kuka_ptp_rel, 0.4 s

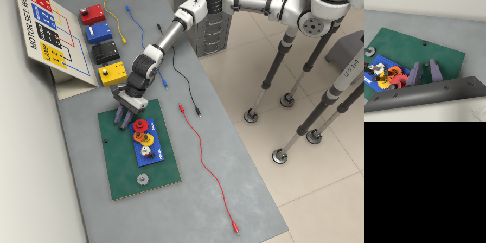R joints 57 83 -95 84 -101 40 6, 939 -80 845, 64 29 -71, 40 -91 0, 25. Torso joints 612. Base. Camera 938 431 1756, -19 -40 -89, -89 46 -2

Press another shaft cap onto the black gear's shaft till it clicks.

PTP_REL {A1 -1.93, A2 -1.16, A3 -0.21, A4 -3.14, A5 0.30, A6 -0.82, A7 -1.57}
